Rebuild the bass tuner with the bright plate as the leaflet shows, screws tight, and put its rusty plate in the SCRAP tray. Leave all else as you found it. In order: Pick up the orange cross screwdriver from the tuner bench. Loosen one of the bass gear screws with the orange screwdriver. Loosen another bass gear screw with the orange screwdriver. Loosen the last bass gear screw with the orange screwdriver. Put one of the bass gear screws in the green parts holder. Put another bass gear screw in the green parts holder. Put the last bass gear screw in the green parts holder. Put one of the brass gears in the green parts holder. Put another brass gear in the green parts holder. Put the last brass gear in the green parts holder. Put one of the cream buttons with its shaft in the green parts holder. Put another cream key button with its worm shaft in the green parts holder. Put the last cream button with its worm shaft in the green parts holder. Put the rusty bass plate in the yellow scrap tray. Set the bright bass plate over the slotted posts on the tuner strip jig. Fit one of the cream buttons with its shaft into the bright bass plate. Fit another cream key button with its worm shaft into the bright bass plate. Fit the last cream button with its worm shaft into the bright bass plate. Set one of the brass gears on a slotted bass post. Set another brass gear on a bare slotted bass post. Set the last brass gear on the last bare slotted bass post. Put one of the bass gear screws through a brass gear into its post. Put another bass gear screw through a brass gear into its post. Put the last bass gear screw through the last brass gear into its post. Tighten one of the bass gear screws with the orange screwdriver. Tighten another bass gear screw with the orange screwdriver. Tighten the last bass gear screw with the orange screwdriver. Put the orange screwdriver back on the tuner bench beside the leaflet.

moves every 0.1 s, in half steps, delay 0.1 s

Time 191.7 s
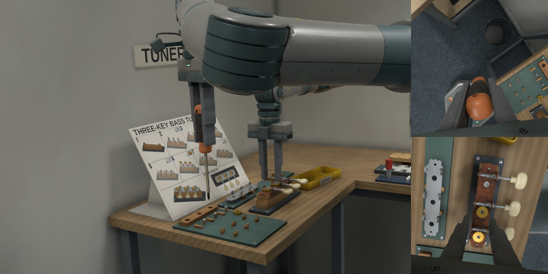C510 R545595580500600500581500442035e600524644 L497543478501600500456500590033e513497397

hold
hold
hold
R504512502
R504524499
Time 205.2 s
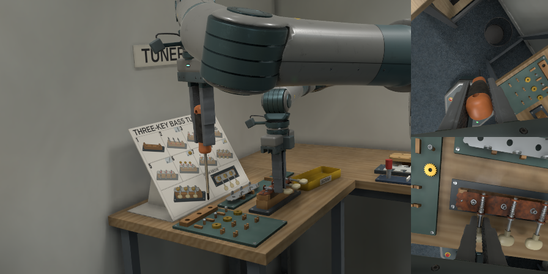C510 R549601569501600500558500582010e593522640 L496543478501600500456500590033e513496397

R539498475
R539500475
R533500470
R508500453
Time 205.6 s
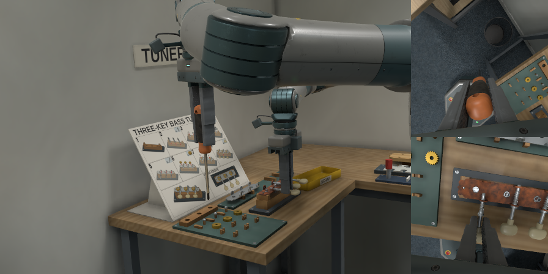C510 R554601565500600500558500582010e593523639 L496543478501600500456500590033e513496397

R476498434
R442500409
R416504390
R399510380
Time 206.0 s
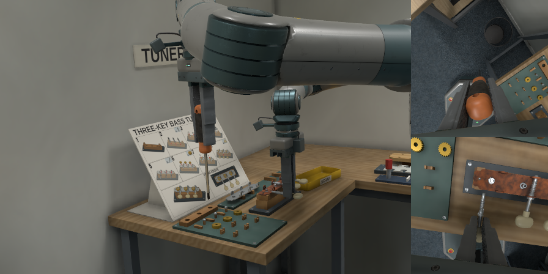C510 R552602555501600500558500582010e586525632 L497543478501600500456500590033e513496397

R391516378
R386518382
R388522385
R403526402
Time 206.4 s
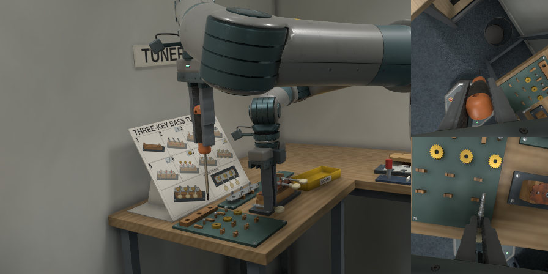C510 R535604536502600500558499582010e571527612 L496544478501600500456500590033e513496397

R425532423
R454538454
R478538479
R494528495
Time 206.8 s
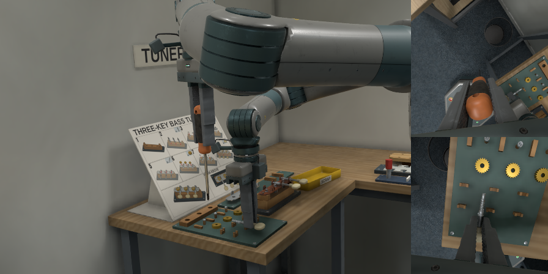C510 R521609522502600500558499582010e563530595 L496544478501600500456500590033e513496397

hold
hold
hold
hold
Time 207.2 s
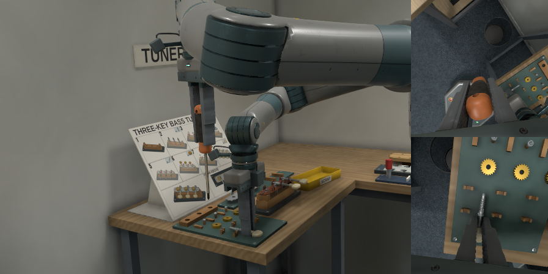C510 R520613521501600500558500582010e563532593 L497543478501600500456500590033e513496397

R503500500501502502512
hold
hold
hold
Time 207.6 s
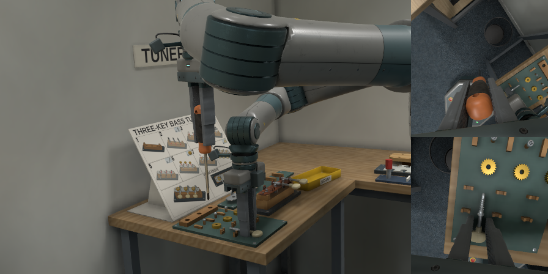C510 R520613521500600500558500581022e563533593 L496543478501600500456500590033e513496397

R503492500
R501482502
R506464508
R515448521
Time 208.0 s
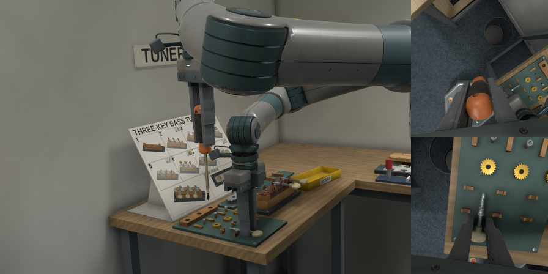C510 R520612521500600500558500581022e563532593 L496543478501600500456500590033e513496397

R532438546
R550436579
R569440606
R581444624
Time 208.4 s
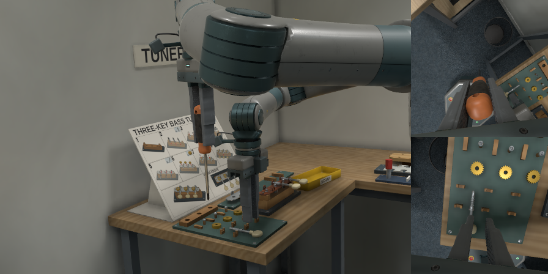C510 R523604527500600500558500581022e565527601 L496543478501600500456500590033e513496397

R586452630
R588462636
R589476638
R590488640
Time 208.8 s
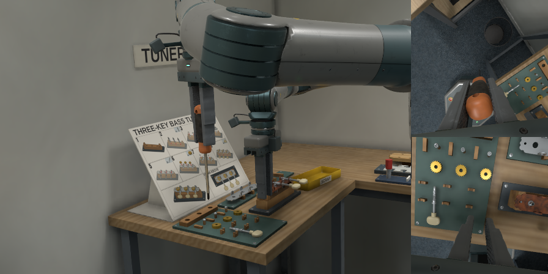C510 R536596547499600500558501581022e576521622 L497543478501600500456500590033e513496397

R589496635
R584500627
R572504606
R553508580
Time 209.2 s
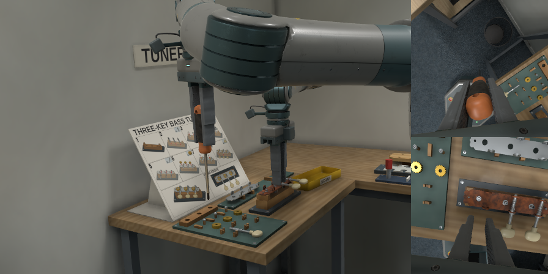C510 R549594569499600500558501581022e594519641 L496543478501600500456500590033e513496397

R535510551
hold
hold
hold
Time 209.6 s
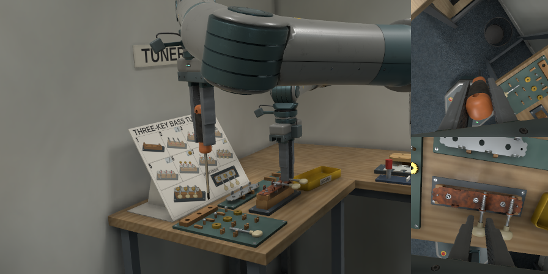C510 R556596579500600500558500581022e605520649 L497543478501600500456500590033e513496397

hold
hold
R504512502
R504524502
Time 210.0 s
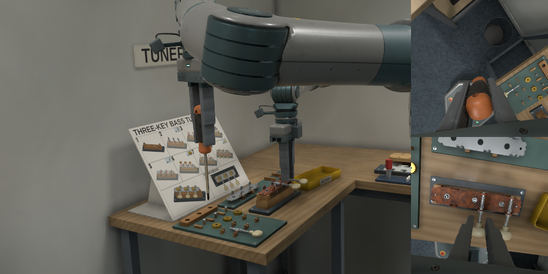C510 R556596580500600500558500581022e605520649 L496543478501600500456500590033e513496397

R504530502
R503524500
R501516502
R503510500
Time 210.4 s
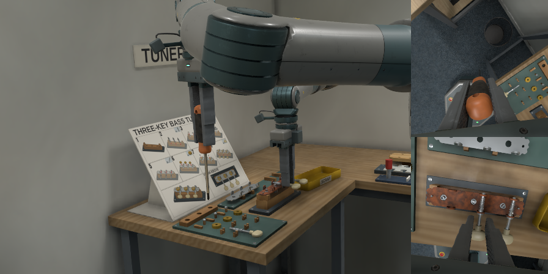C510 R557600580500600500558500581022e605522649 L496543478501600500456500590033e513496397

hold
hold
hold
R503498500500500500478
hold
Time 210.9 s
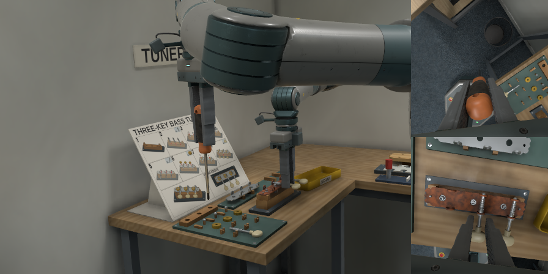C510 R557601580500600500558500581022e605523648 L496543478501600500456500590033e513496397

hold
hold
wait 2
R511498492
R523498484e497498500
